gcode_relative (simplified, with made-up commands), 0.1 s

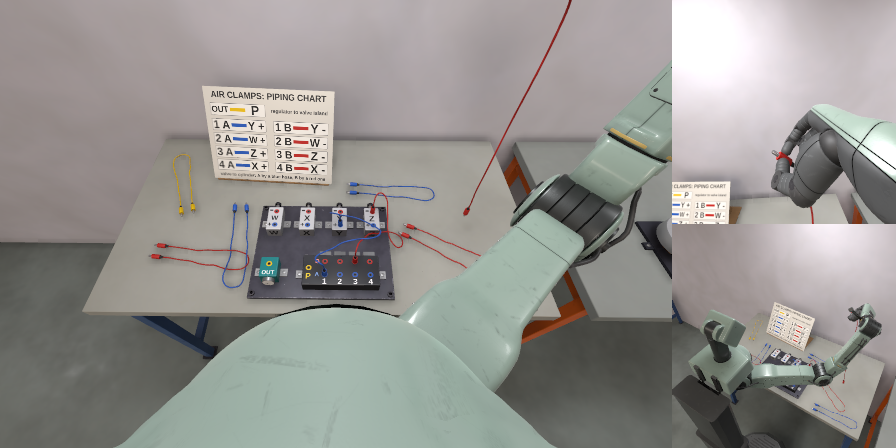R 653 -327 655, 40 61 -68, 92 -31 25, 0, tips 23 41 129, 25 68 131, 8 54 75, -14 52 67. Base. Head 0 56. Camera 101 0 810, 56 0 -83, 0 -100 0

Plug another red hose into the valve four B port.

G91 G1 X0.0 Y0.3 Z18.5 A0.0 B0.0 C0.0 S0.0
